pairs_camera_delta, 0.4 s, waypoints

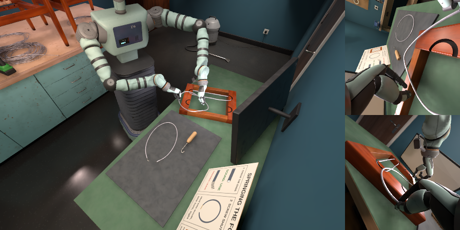R 44 -114 1153, 28 70 66, 91 2 -41, 0, tips 13 35 105, 14 45 106, 6 38 52. L 207 -81 1072, 40 72 57, 38 -70 61, 2, tips 13 -29 104, 13 -50 105, 5 -37 63. Base. Camera 834, 1 -65 -76

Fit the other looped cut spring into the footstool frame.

R: position x=+0 y=-1 z=+0 rotation rx=+0.0 ry=+0.0 rz=-0.1 thumb thumb_x=+7 thumb_y=+40 thumb_z=-28 index index_x=+10 index_y=-42 index_z=-32 middle middle_x=+0 middle_y=-1 middle_z=+1 | L: position x=+4 y=+5 z=+15 grip=+1 thumb thumb_x=+0 thumb_y=+1 thumb_z=+0 index index_x=+0 index_y=-1 index_z=+0 middle middle_x=-1 middle_y=+0 middle_z=+0 | base forward=+0 left=+0 turn_left=+0.0
